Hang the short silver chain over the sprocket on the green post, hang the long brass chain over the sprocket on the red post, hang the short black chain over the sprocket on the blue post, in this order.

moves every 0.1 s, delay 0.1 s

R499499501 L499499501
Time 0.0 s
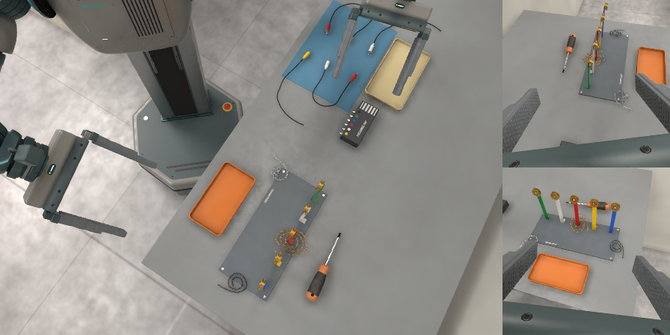C573 R449666283573566480463513408128e339680293 L565670346476562426403491524128e576692451

hold
R500500503500499500500
R501500506500497500500
R503501511501494499500
R504501515501492499500e500502501
R506502520502489499500e499500500
R508502524502487499500e499500500
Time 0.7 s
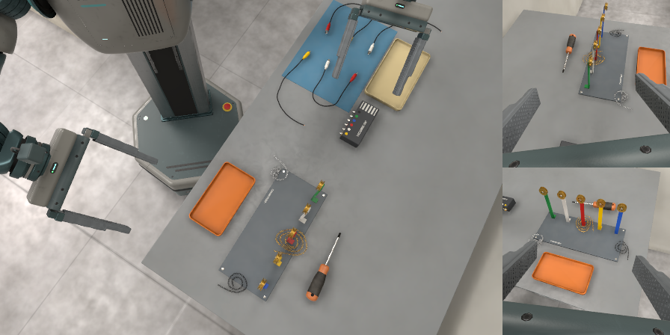C573 R450667285574566485468514406128e339680293 L565670346476563426403491524128e576692451

R509502528503485498500e500500500
R510500533503483497500e500501500
R510499537504481496500e500501500
R509497541505479494500e500502501
R509494543506478493500e500503501
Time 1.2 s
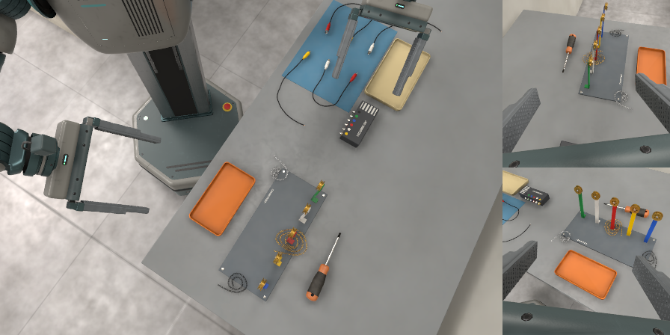C573 R455667297577564503489518402128e339680293 L565670346476563426403491524128e576692451

R508491546507477491500e500503501
R507487547507477489500e501503501
R506482548509477487500e500504501
R504478547510477485500e500503501
R503472544511478483500e501504501
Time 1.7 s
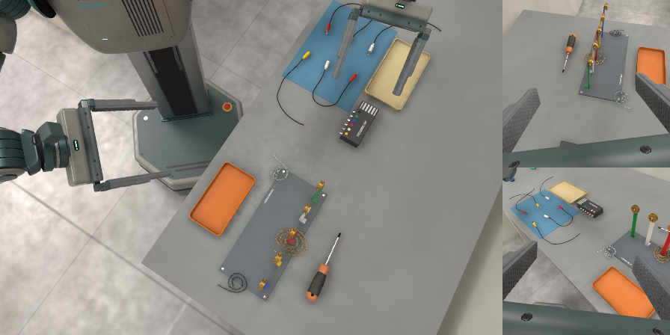C573 R459663317578550537527527407128e339681293 L565670346476563426403491524128e576692451

R502467540513480481500e501503501
R501462535514483480500e501503501
R501458529516485479500e501503501
R501454521517488478500e501504501
R502452512519492477500e501506502
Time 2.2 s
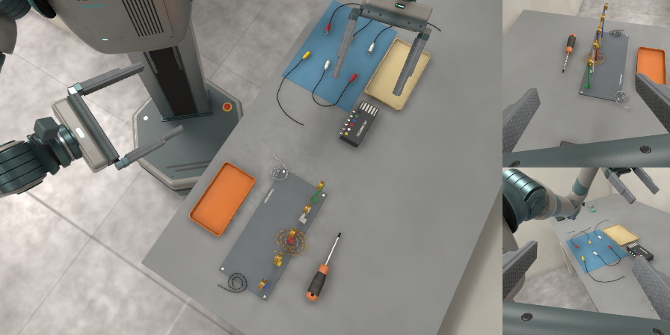C573 R460649332574520564557531424128e339681293 L565670346476563426403491524128e576692451

R503451503520496477500e500505502
R505452495521500479500e499504502
R508454487521504481500e499501501
R513459481522508484500e498499500
R520467476522512489500e499494498
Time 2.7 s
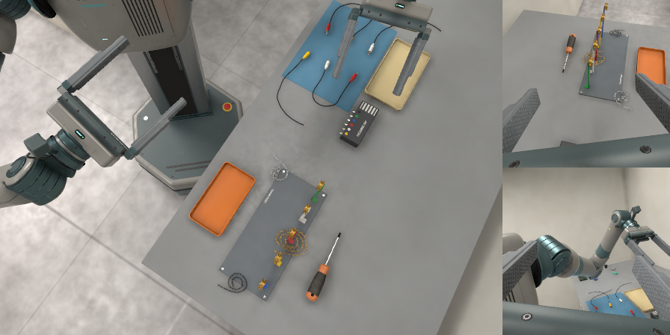C573 R463629331572479566569532435128e339682293 L565670346476563426403491524128e576692451

R531478475521516495500e503492496
R543492479519517501500e512489492
R554505487515517506500e524489489
R562517497512516510500e534487486
R566525507508514513500
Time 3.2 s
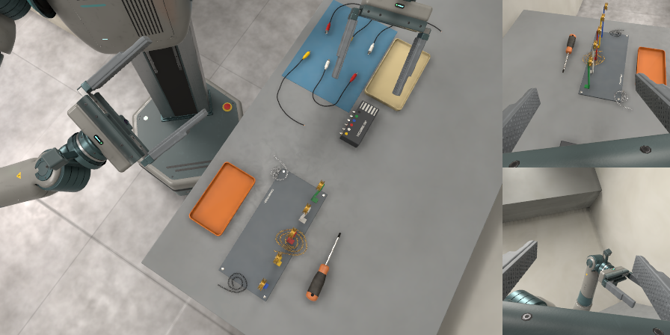C573 R476623323581462544558545432128e342678291 L565670346476563426403491524128e576692451

R565533514505513516500
R561540518502513518500
R555545521500513519500
R549551522497512520500e549479491
R542554523495511521500e547477492
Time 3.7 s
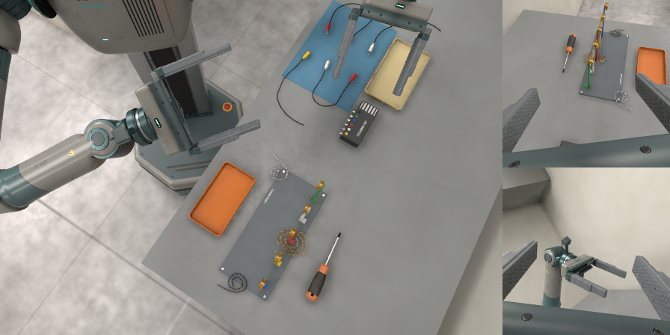C573 R505639328595480523530561427128e364672285 L565670346476563426403491524128e576692451

R535558522493511522500e547475494
R527560521491510522500e545476496
R519560519490510522500e543477498
R512560517488509522500e542478500
R506557514487509521500e540478501
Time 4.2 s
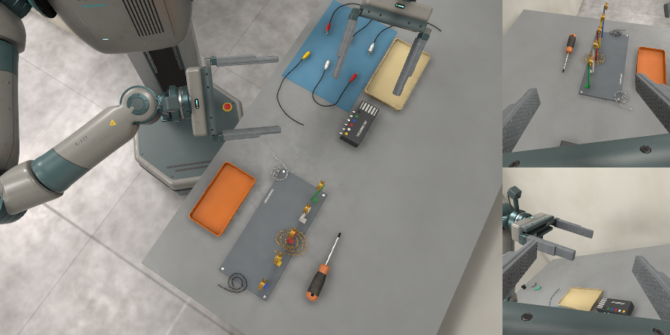C573 R518661335599508510504559419128e379665284 L565670346476563426403491524128e576692451

R501556511486508520500e539479503
R496552508486507519500e536478504
R492548505486507519500e533481504
R489543503485506518500e532480505
R487538501486506516500e530483506
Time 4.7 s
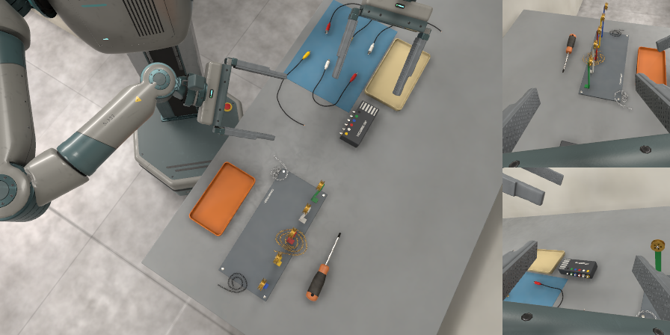C573 R519684339593536495480540411128e394658285 L565670346476563426403491524128e576692451

R485534500486505515500e527485506
R485529498487504513500e523488506
R485525497488504512500e522487506
R486520497489503511500e520488506
R487517497490503509500
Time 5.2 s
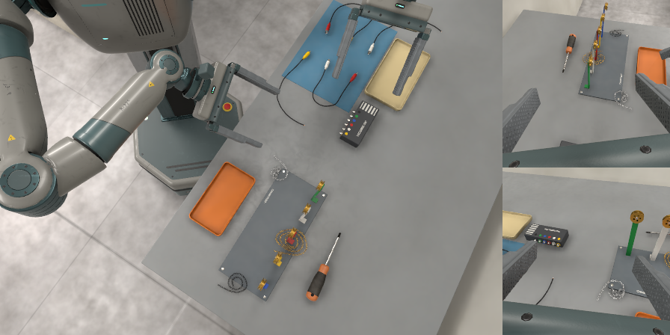C573 R513698339583551480468516407128e404653287 L565670346476563426403491524128e576692451

R488513497492502508500
R490510497493502506500
R492506498495502504500
R495503499497501503500
hold
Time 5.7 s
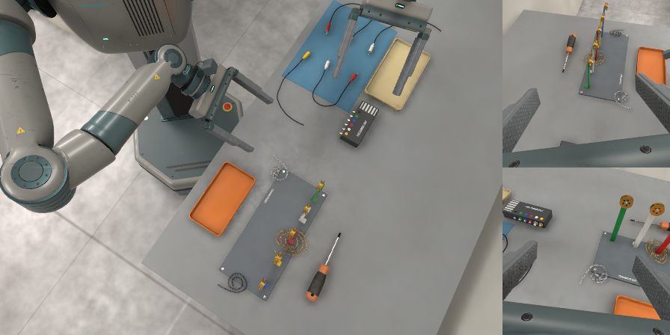C573 R509704337577557470463501407128e410649289 L565670346476563426403491524128e576692451

R498500500
hold
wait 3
R498499502
R497498502
hold
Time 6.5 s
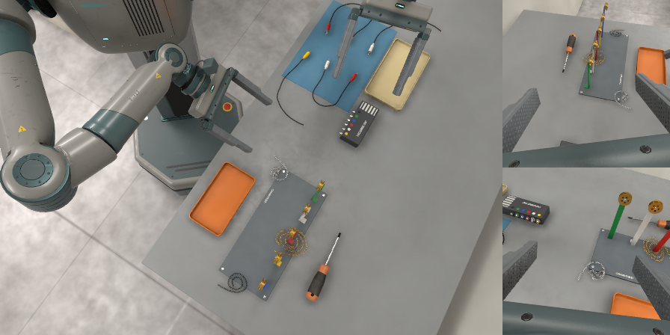C573 R509704337576558470463500407128e410649289 L565670346476562426403491524128e576692451

hold
R499499501
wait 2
R499508501499500500460
R498517501499500500460
R498530501500500500460
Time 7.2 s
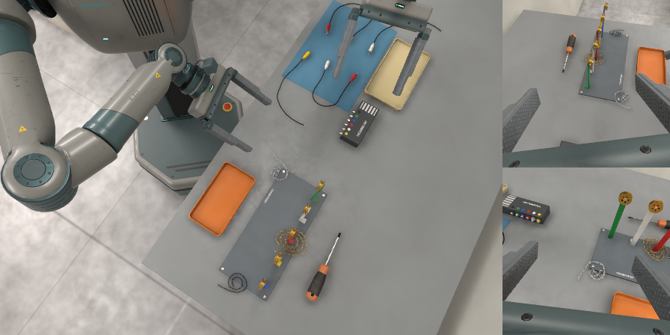C573 R508706337576558470463500407095e411650289 L565670346476562426403491524128e576692451

R498540501500500499460
R498550501500500499462
R497556501
R497554502
R498547502
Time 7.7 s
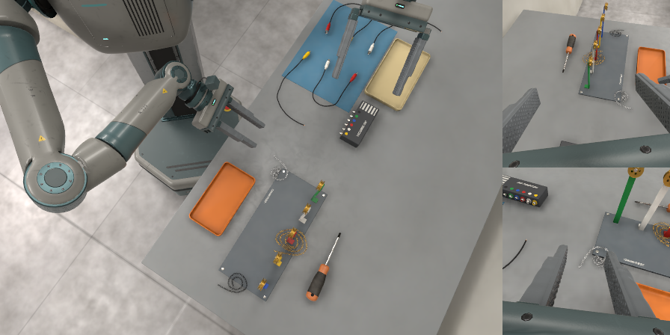C573 R508724337576557470463500407050e410662290 L565670346476563426403491524128e576692451

R498536501
R498526501
R498515501
hold
hold
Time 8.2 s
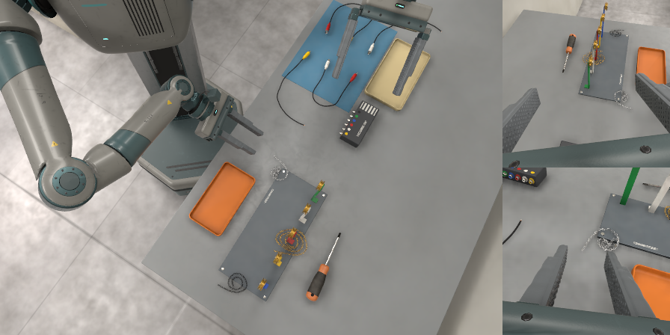C573 R508737337576557470463500407050e408674292 L565670346476563426403491524128e576692451

hold
hold
R506503498500500500467
R513507495
R524513491500501500500
R530517489
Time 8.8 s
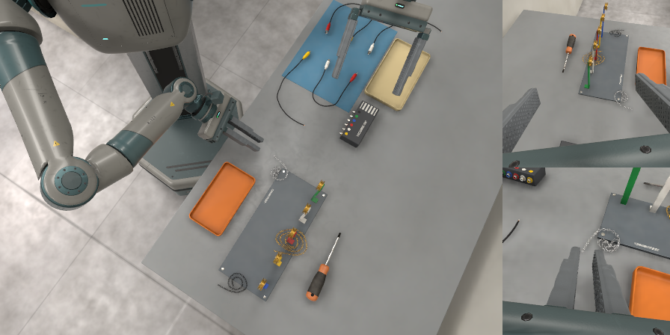C573 R511739336576558470463500407017e410675293 L565670346476563426403491524128e576692451

R533519488500502500500
R531519488e514514511
R524517491e507521511
R516516494e498528510
R508514497e495525508
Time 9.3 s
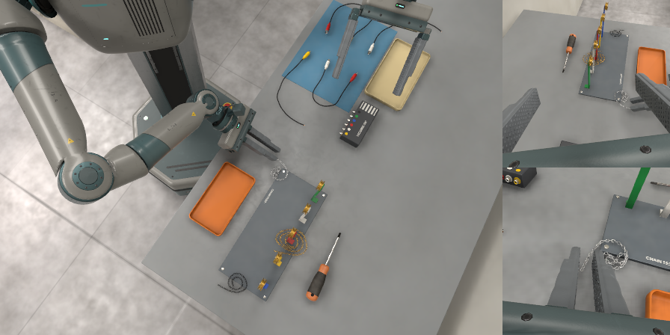C573 R524747331575558468461500408017e414681297 L565670346476563426403491524128e576692451

R502513499
R500508501
hold
R499501501
hold
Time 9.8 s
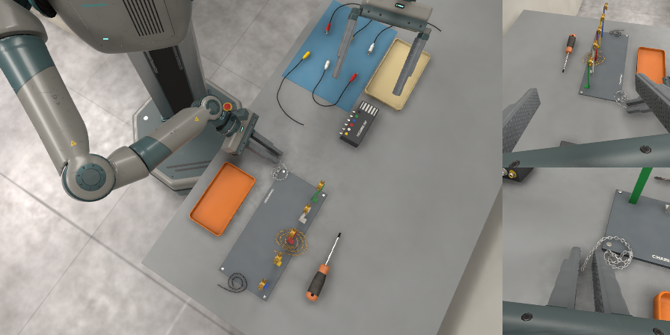C573 R524751331575557468461500408017e413686299 L565670346476563426403491524128e576692451

R499500501500500500483
hold
hold
hold
hold
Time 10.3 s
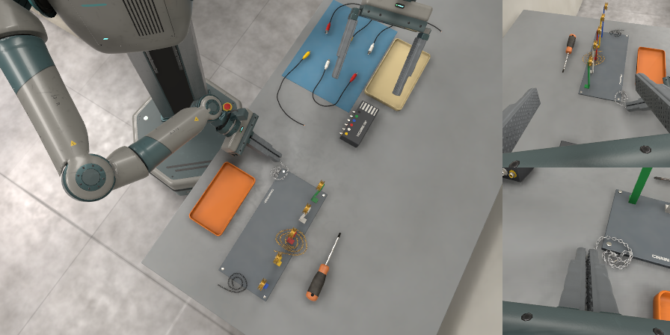C573 R524751331575557468461500408003e413686299 L565670346476562426403491524128e576692451

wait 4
R500491501
R500481500
R502466499
R505455496499499499500
R510447492499497499500
R516442486499496499500
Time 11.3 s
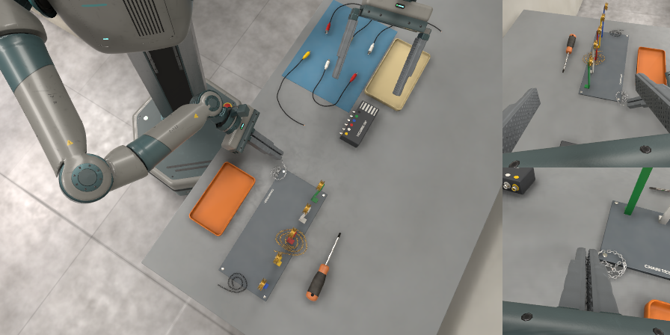C573 R525740330576557468462500408003e414677296 L565670346476562426403491524128e576692451

R519440483500495498500
R521439482500495498500
R521439481500494498500
R522438481499494498500
R523439480499494498500
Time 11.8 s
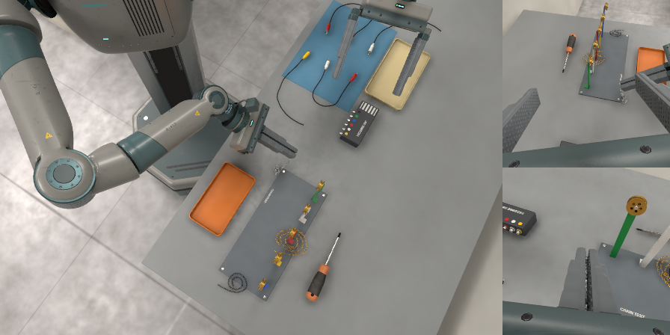C573 R534716323579556474468500405003e415655291 L565670346476562426403491524128e576692451

R524439479499494498500
R526441478500495498500
R526443477500495498500
R525448479500495498500e505458506
R521454481499496498500e503464506
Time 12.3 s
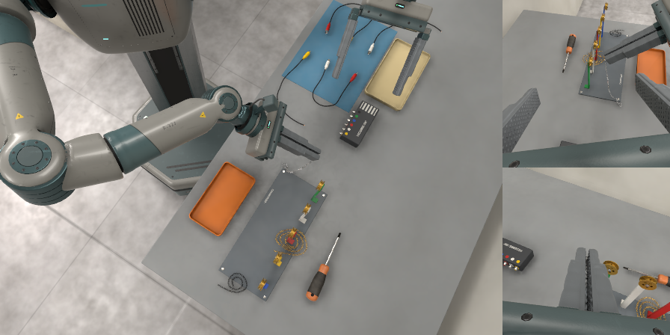C573 R544692313582554479476500403003e415634291 L565670346476562426403491524128e576692451

R516464486499497498500e504473506
R511474490e503480505
R506484495500499499500e504488504
Re502495502
hold
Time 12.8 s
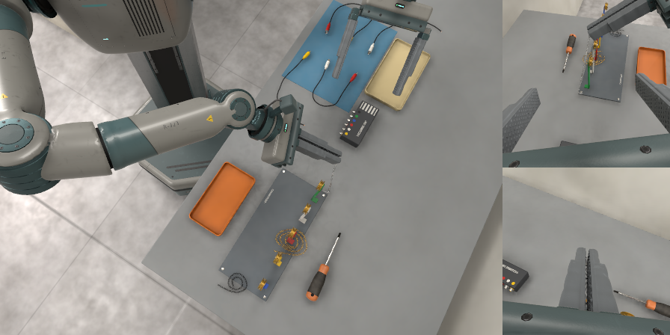C573 R550681308583552482479500402003e416626293 L565670346476562426403491524128e576692451

hold
hold
hold
hold
hold
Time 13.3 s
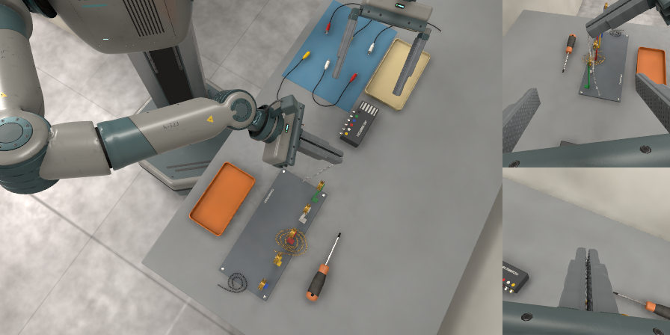C573 R551680308583552482479500402003e416625293 L565670346476563426403491524128e576692451

hold
hold
hold
hold
hold
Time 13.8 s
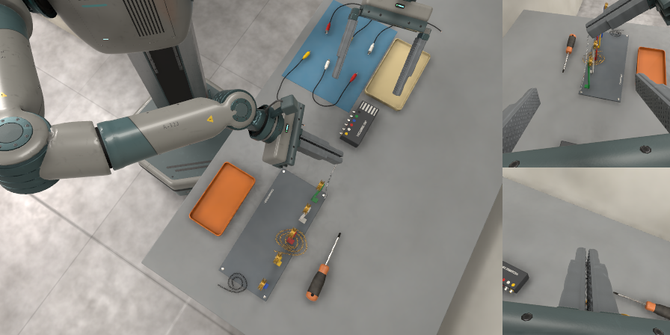C573 R551680308583552482479500402003e416625293 L565670346476563426403491524128e576692451

hold
hold
hold
hold
hold
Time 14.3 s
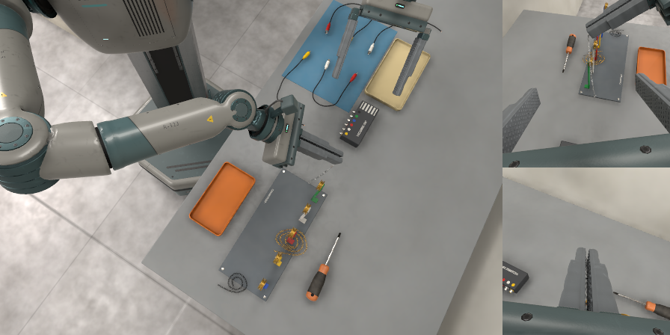C573 R551680308583552482479500402003e416625293 L565670346476562426403491524128e576692451

hold
hold
hold
hold
hold
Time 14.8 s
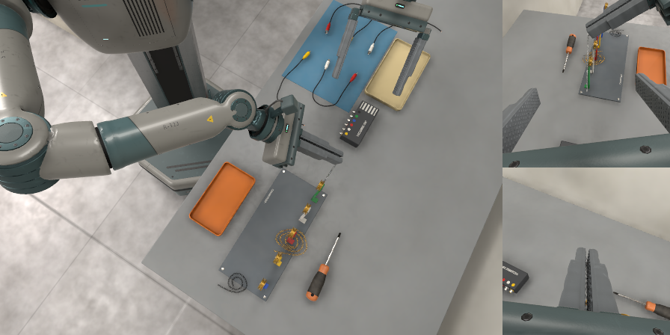C573 R551680308583552482479500402003e416625293 L565670346476562426403491524128e576692451

hold
hold
hold
hold
hold
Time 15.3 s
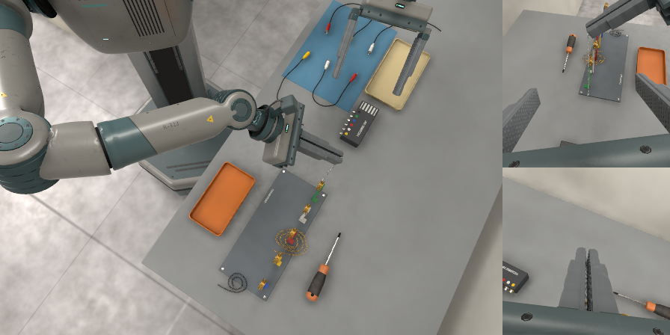C573 R551680308583552482479500402003e416625293 L565670346476563426403491524128e576692451

hold
hold
hold
hold
hold
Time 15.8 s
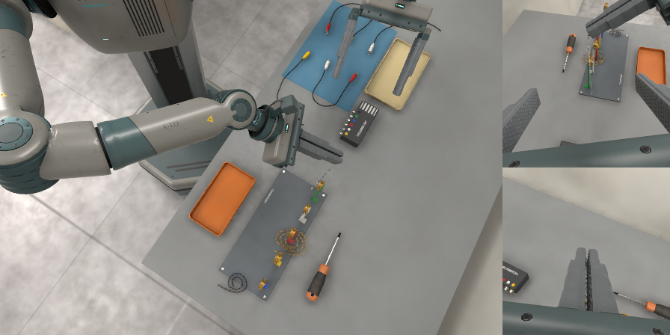C573 R551680308583552482479500402003e416625293 L565670346476562426403491524128e576692451

hold
hold
hold
hold
hold
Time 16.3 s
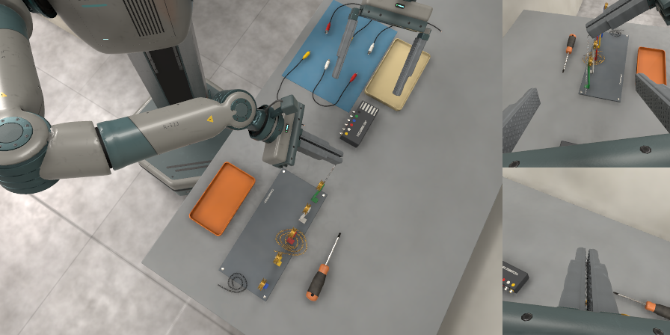C573 R551680308583552482479500402003e416625293 L565670346476562426403491524128e576692451

hold
hold
hold
hold
hold
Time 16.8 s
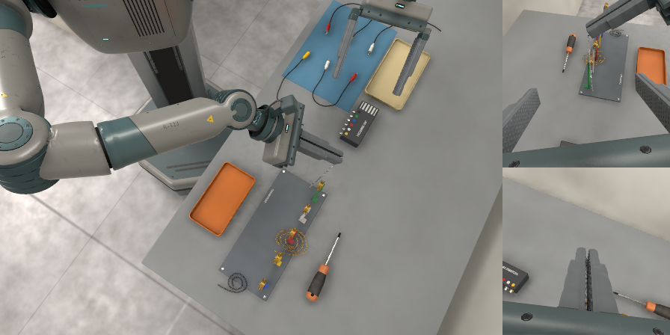C573 R551680308583552482479500402003e416625293 L565670346476562426403491524128e576692451

hold
hold
hold
hold
hold
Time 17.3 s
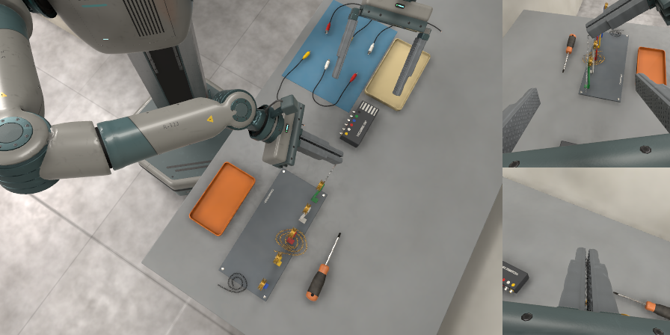C573 R551680308583552482479500402003e416625293 L565670346476563426403491524128e576692451

hold
hold
hold
hold
hold
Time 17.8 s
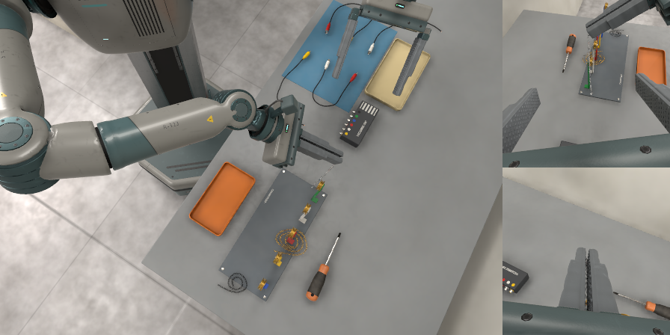C573 R551680308583552482479500402003e416625293 L565670346476562426403491524128e576692451

hold
hold
hold
hold
hold
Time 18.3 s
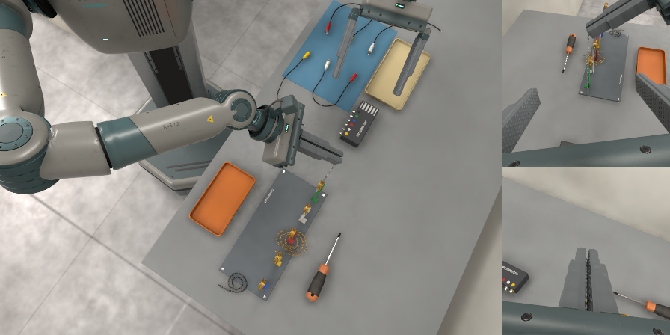C573 R551680308583552482479500402003e416625293 L565670346476563426403491524128e576692451

hold
hold
hold
hold
hold
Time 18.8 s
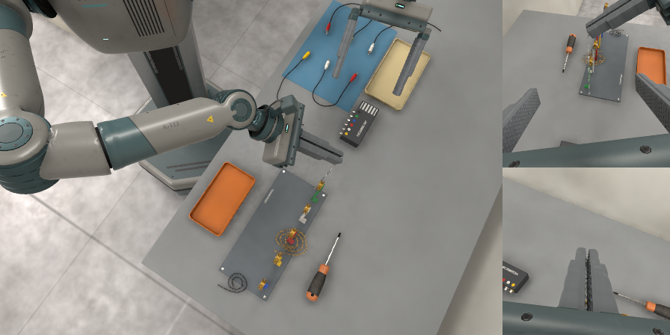C573 R551680308583552482479500402003e416625293 L565670346476562426403491524128e576692451

hold
hold
hold
hold
hold
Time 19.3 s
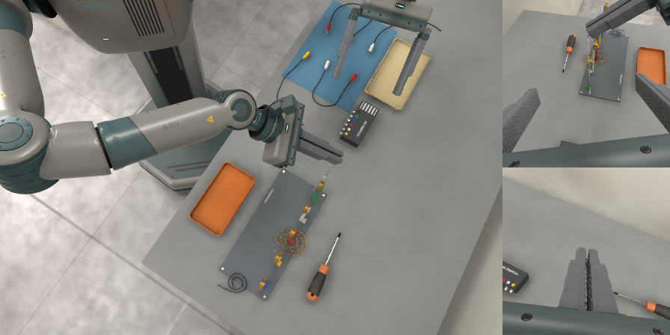C573 R551680308583552482479500402003e416625293 L565670346476562426403491524128e576692451

hold
hold
hold
hold
hold
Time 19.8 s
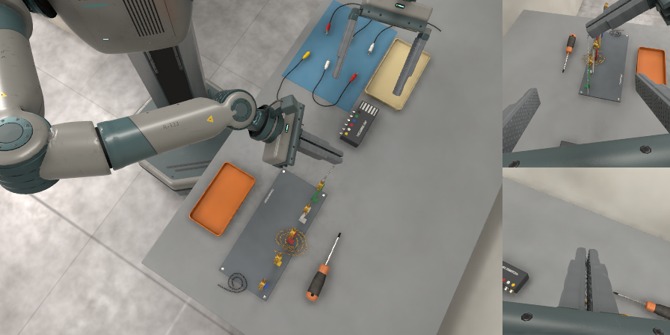C573 R551680308583552482479500402003e416625293 L565670346476562426403491524128e576692451

hold
hold
hold
hold
hold
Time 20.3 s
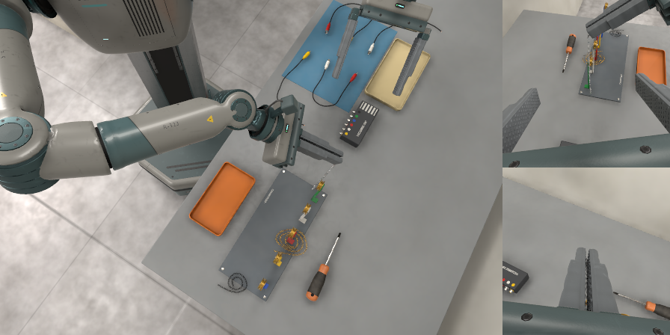C573 R551680308583552482479500402003e416625293 L565670346476562426403491524128e576692451

hold
hold
hold
hold
hold
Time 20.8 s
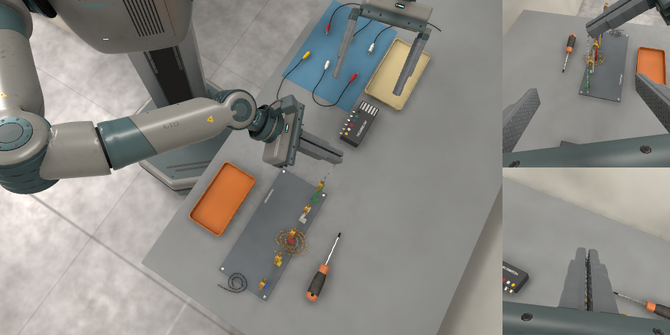C573 R551680308583552482479500402003e416625293 L565670346476562426403491524128e576692451

hold
hold
hold
hold
hold
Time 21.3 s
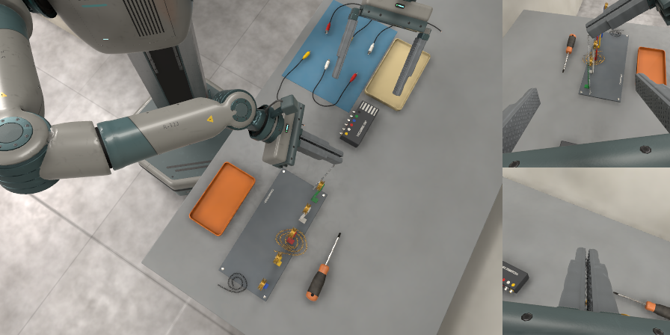C573 R551680308583552482479500402003e416625293 L565670346476562426403491524128e576692451

hold
hold
hold
hold
hold
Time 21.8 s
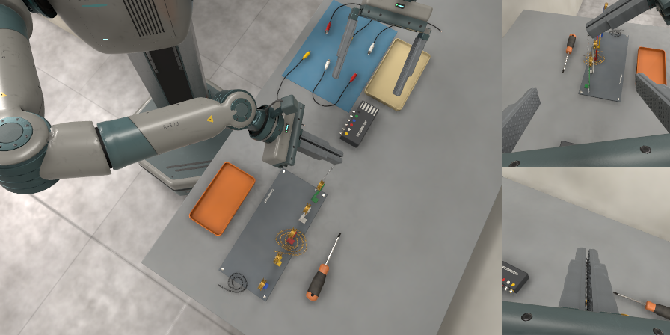C573 R551680308583552482479500402003e416625293 L565670346476562426403491524128e576692451

hold
hold
hold
hold
hold
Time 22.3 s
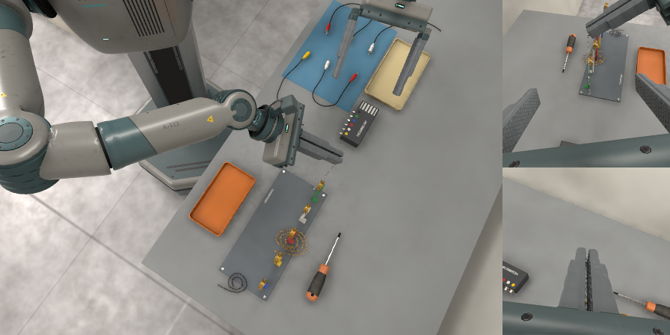C573 R551680308583552482479500402003e416625293 L565670346476563426403491524128e576692451

hold
hold
hold
hold
hold
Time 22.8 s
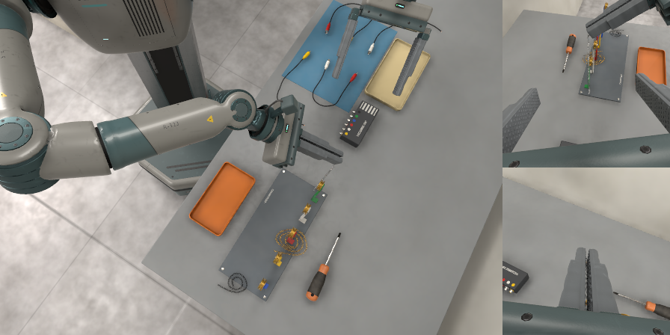C573 R551680308583552482479500402003e416625293 L565670346476562426403491524128e576692451

hold
hold
hold
hold
hold
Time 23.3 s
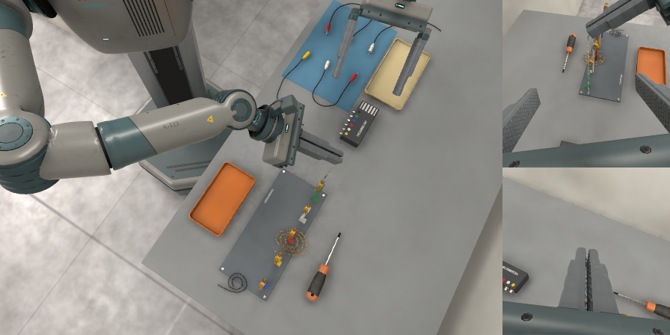C573 R551680308583552482479500402003e416625293 L565670346476563426403491524128e576692451

hold
hold
hold
hold
hold
hold
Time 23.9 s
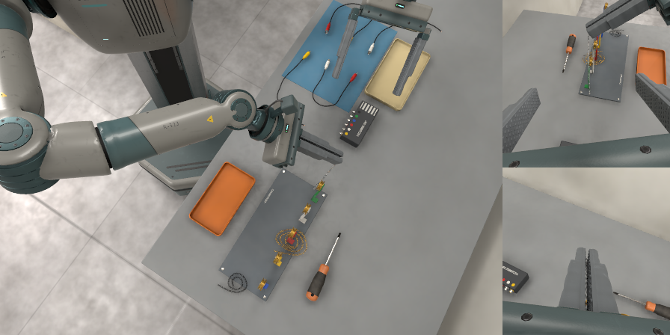C573 R551680308583552482479500402003e416625293 L565670346476562426403491524128e576692451

hold
hold
hold
hold
hold
hold
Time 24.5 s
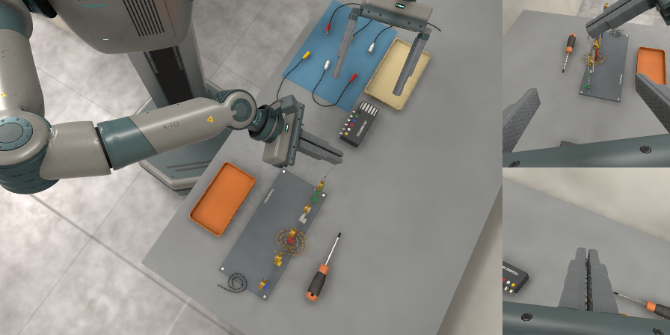C573 R551680308583552482479500402003e416625293 L565670346476562426403491524128e576692451

hold
hold
hold
hold
hold
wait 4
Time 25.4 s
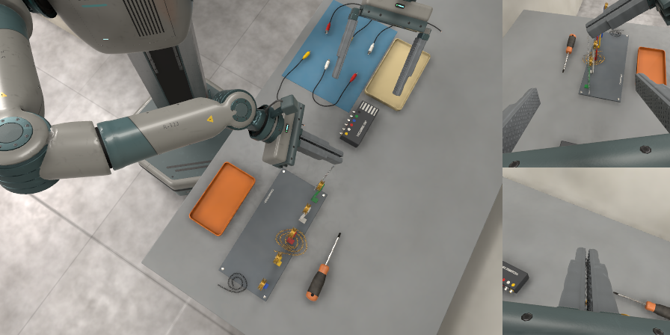C573 R551680308583552482479500402003e416625293 L565670346476562426403491524128e576692451

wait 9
R499508501
R499520500
R499536500
R499547500
R499551501
R499548501e503546498
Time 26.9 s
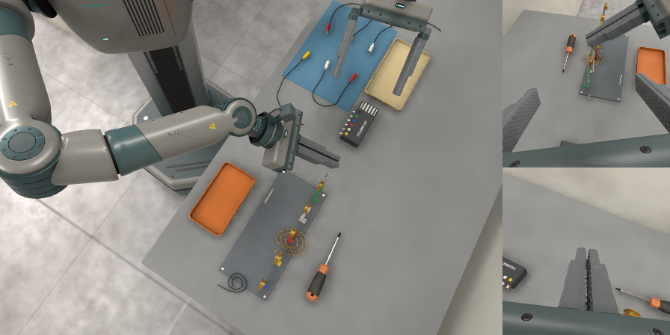C573 R551692308583552482479500402003e417637292 L565670346476563426403491524128e576692451

R497538498e500535499
R494526494e496525498
R490515487e491511496
R486507482e486503494
R484502478e484498493
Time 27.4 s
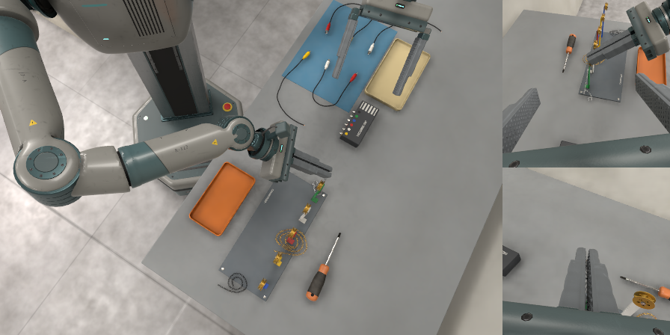C573 R549705305583552482479500402003e414647290 L565670346476562426403491524128e576692451

R484500477e483496493
R484500477e485494494
R485501480e486496494
R487508486e489504496 Le501501499
R490516493e493514498
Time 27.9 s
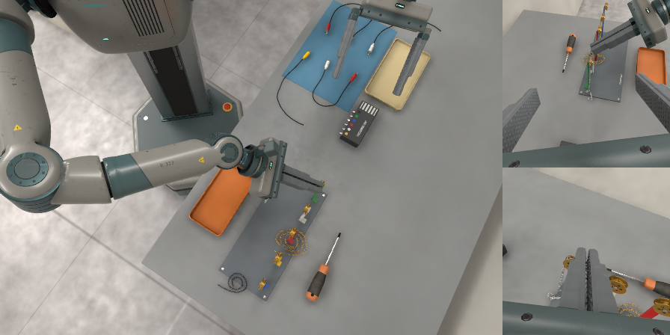C573 R544706296583552482479500402003e409646288 L565670346476562426403491524128e576692451

R493526499e497526500
R494534502e496533501
R495543504e500542504
R496547506e500546506
R497549509e500547508
